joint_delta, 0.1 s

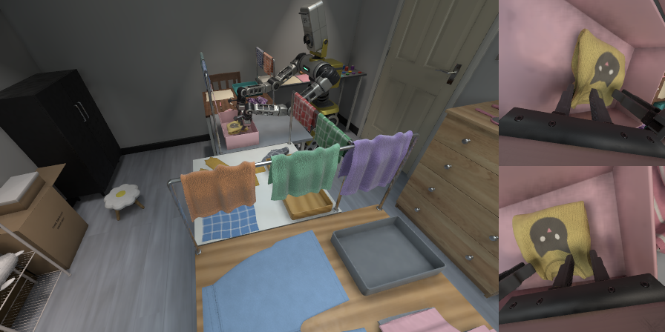R joints 61 -14 -20 36 9 -84 22, 619 -20 841, 20 7 -98, 2 -100 -6, 30. L joints 49 -2 -1 54 28 -87 9, 617 100 838, 22 -48 -85, 2 -87 50, 30. Torso joints 402. Base. Camera 799 1456 1583, -12 -76 -64, -98 20 -6

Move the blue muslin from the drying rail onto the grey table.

R492506500533500475501500 L500503501518501482507500
